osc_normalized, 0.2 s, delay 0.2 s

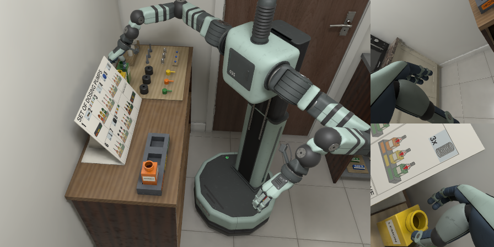R 439 -534 156, 0 0 -100, 97 -23 0, 52, tips 12 7 104, 20 72 105, 5 71 105, -8 34 55. L 341 418 193, 1 0 -100, -100 6 -1, 81, tips 13 10 103, 18 -89 104, 3 -89 105, -11 -90 102. Base. Camera 831 685 1067, -38 -57 -73, -84 55 0

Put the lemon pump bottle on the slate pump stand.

[0.002, -0.001, -0.062, 0.000, 0.000, 0.000, -0.28, 0.000, 0.000, 0.000, 0.000, 0.000, 0.000, 0.000, 0.000, 0.000, 0.000, 0.000, 0.000, 0.000, 0.000, 0.000, 0.000, 0.000, 0.000, -1.00, 0.000, 0.000, 0.000, 0.000, 0.000, 0.000, 0.000, 0.000, 0.000, 0.000, 0.000, 0.000, 0.000, 0.000, 0.000]
